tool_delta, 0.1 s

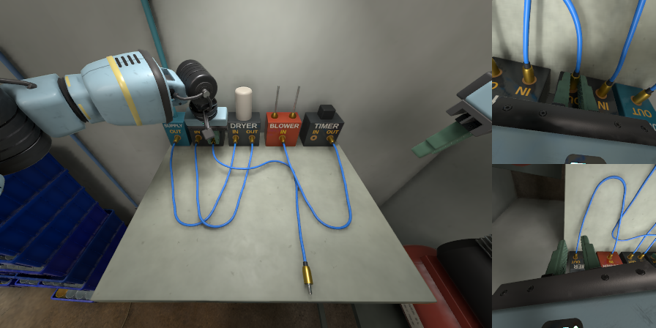R 326 186 225, -9 96 27, -95 0 -30, 25. L -107 331 440, 0 96 28, -100 0 0, 14. Base. Head 0 45. Camera 377, 0 71 70, 100 0 0

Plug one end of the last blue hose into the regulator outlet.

R499499501500500500500 L486502502500497500486 B500500500
